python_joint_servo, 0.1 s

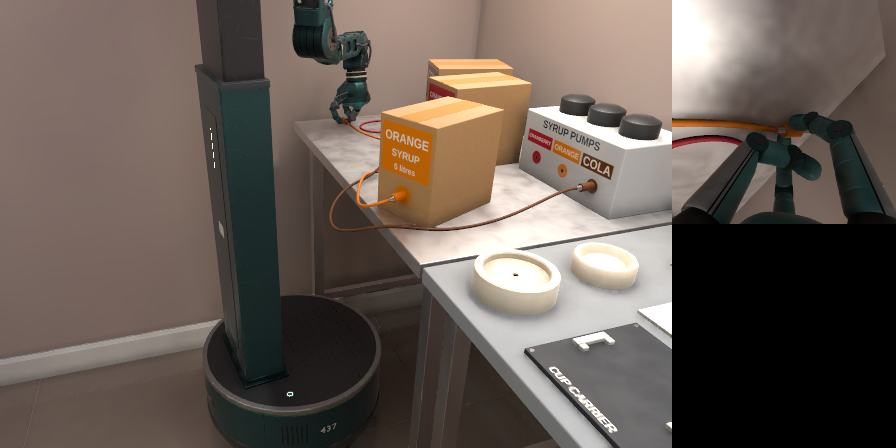R joints -42 -4 91 -7 -94 -46, 286 238 831, 2 50 -87, 2 86 50, 25, tips 0 29 106, 14 8 151, -14 8 150. Torso joints 821. Base. Camera -418 -1195 1290, 38 81 -45, 91 -42 0
arm.servo_j([-0.734, -0.062, 1.586, -0.128, -1.640, -0.806])
arm.gripper.move(0.025)
arm.move_thumb(0.000, 0.029, 0.106)
arm.move_index(0.014, 0.008, 0.151)
arm.move_middle(-0.014, 0.008, 0.150)
torso.move(0.821)
base.move(0.000, 0.000, 0.000)

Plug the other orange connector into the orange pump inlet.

arm.servo_j([-0.716, -0.067, 1.651, -0.122, -1.699, -0.832])
arm.gripper.move(0.010)
arm.move_thumb(0.000, 0.030, 0.106)
arm.move_index(-0.005, -0.003, 0.138)
arm.move_middle(0.006, -0.003, 0.138)
